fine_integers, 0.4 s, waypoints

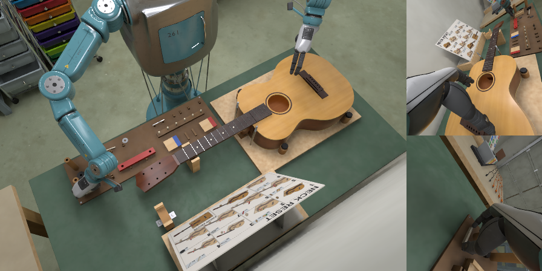R 440 -589 19, -23 0 -97, 1 -100 0, 27, tips 15 18 125, 15 76 126, 6 44 74. L 461 303 229, 0 0 -100, -71 71 0, 96, tips 15 12 123, 21 -106 124, 4 -106 125. Base. Camera 919 -389 1089, -38 24 -89, 52 85 0
44043,-58936,1938,-31179,-140,3636,2687,1469,1821,12482,1502,7639,12572,641,4375,7409,46068,30282,22918,-12028,29007,65,9600,1516,1196,12310,2120,-10565,12424,409,-10619,12530,0,0,0

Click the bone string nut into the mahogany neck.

44080,-58865,1514,-31186,-152,3634,3734,1483,1070,12481,1532,8221,12570,638,4370,7414,46080,30279,22910,-12029,29009,64,9600,1516,1196,12310,2121,-10565,12424,409,-10619,12530,5,-2,0
